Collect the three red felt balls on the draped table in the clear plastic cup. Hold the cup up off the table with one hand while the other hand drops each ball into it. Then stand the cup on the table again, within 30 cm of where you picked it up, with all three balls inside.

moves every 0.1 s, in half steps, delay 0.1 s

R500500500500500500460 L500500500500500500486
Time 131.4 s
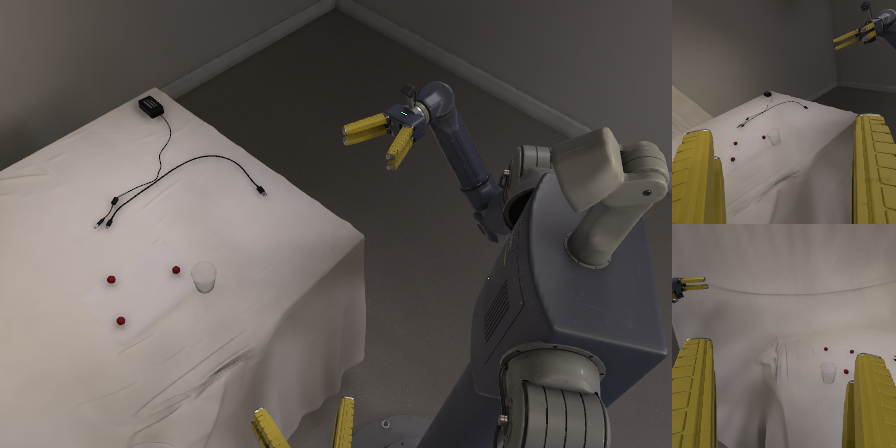C551 R539729490428507431433521572110e633783493 L510727341476507597596513523110e584781261

R507500509506500497500 L510498501498510496500
R519502522513498494500 L525496505495524490500
R530500539523494491500 L545490503490542481500
R540498550531490491500 L562482495485556473500
R541484558541484487500 L572468474482566466500e410418431
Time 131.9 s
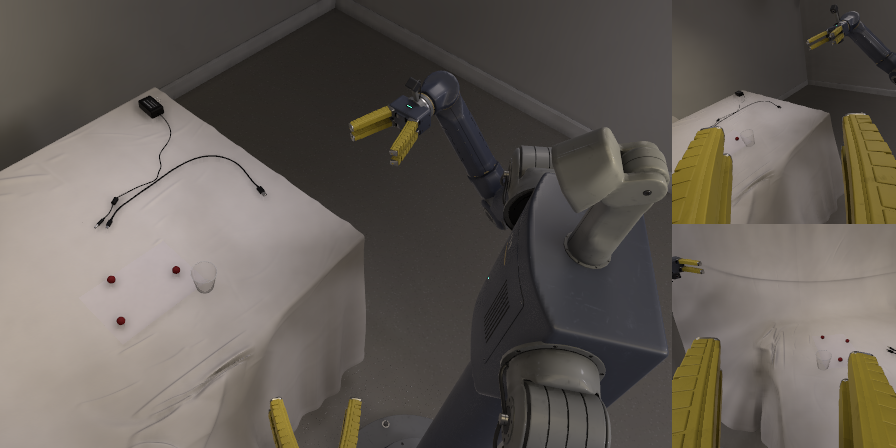C551 R544729495430518431432515572096e638778500 L516725341498513599600504502096e578776255

R539468564549478487500 L577450451481572458500e405412438
R524452556553468486500 L569426436485570453500e406414452
R502442536551458488500 L555406430491562453500e414428471
R475440509544452493500 L534390440502550449500
R452446485534448498500 L511380456514536448500
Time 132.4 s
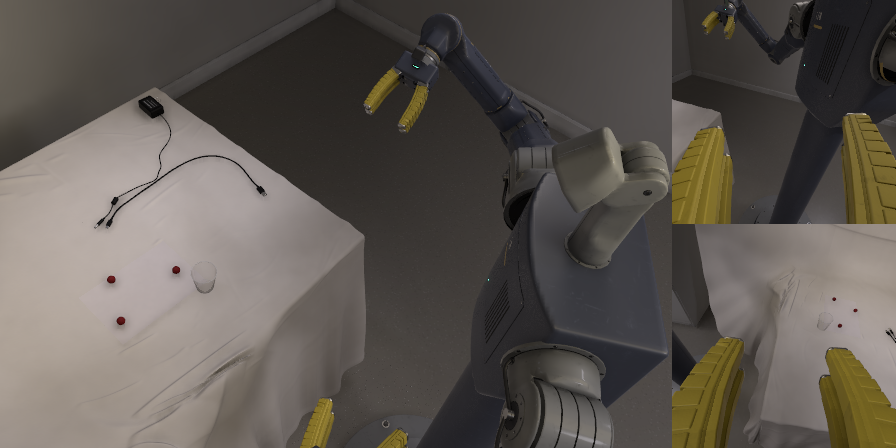C551 R549718508453554430415495553071e644744530 L533708328556513582580466450096e556756241

R442460470524450501500 L488390483523520449500
R443478462515460504500 L465414514527502455500
R449490457507468507500 L454436535529488457500
R453500459501472510500 L450452544526482461500
R455508461497478512500 L445472550520478464500
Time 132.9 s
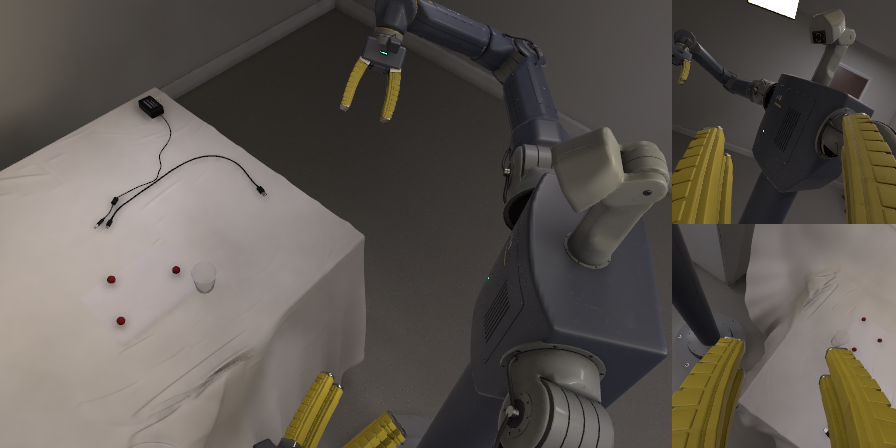C551 R536711499480566427402486515071e630705547 L527685329559473576559450436096e545759250

R458514462494484515500e480344500 L444488555516476466500
R456520463490490517500e467384494 L440498561515472468500
R446538466481502526500 L428510574512468462500
R439554475472518537500 L417524590507462457500
R442560488466536540500 L418542598501462458500
